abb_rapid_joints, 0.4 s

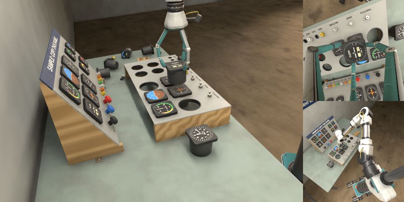R joints 46 128 -90 128 90 -46 14, 126 -628 1007, 0 1 -100, 97 -23 0, 89, tips 0 -52 199, 44 26 199, -44 25 199. Torso joints 511. Base. Camera 988 -411 1392, -79 -31 -53, -32 94 -8
MoveAbsJ [45.7,127.9,-89.5,128.1,90.2,-46.0,13.6], vmax, fine, tool0;
g_MoveTo 89.4;
Set_thumb [0.0,-51.9,198.9];
Set_index [43.6,25.6,199.5];
Set_middle [-44.1,25.4,199.4];
Set_torso [511.3];
Set_base [0.0,0.0,0.0];

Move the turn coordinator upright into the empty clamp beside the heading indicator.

MoveAbsJ [45.3,126.9,-87.7,133.7,85.2,-47.2,-10.5], vmax, fine, tool0;
g_MoveTo 74.3;
Set_thumb [0.0,-21.3,194.4];
Set_index [10.4,1.1,191.5];
Set_middle [-10.8,-0.2,191.4];
Set_base [0.1,0.0,0.0];
